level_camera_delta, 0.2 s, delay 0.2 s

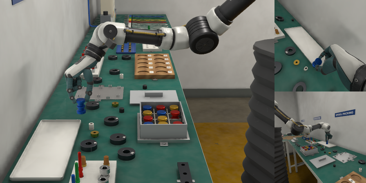R -185 451 1153, 6 98 -20, -91 -3 -42, 13, tips 15 27 124, 16 67 125, 6 44 65, -10 40 58, -21 40 53. Base. Camera 551, 0 35 94, 100 0 0

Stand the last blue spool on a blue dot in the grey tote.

R563490491499462499487t501512497i501488497m500501497r499501498l500501499 B500500500
